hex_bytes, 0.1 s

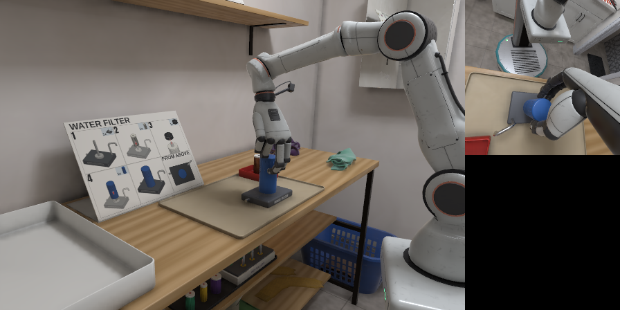R 124 287 1042, -14 93 34, 37 37 -85, 57, tips 21 26 177, 34 104 178, 8 104 178, -14 61 79, -31 60 72. Base. Camera 1240, 0 25 97, 100 -2 0

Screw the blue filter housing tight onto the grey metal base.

8018027F97FA7B976691E8008008007FF80C802800800800800800800800800800800800800
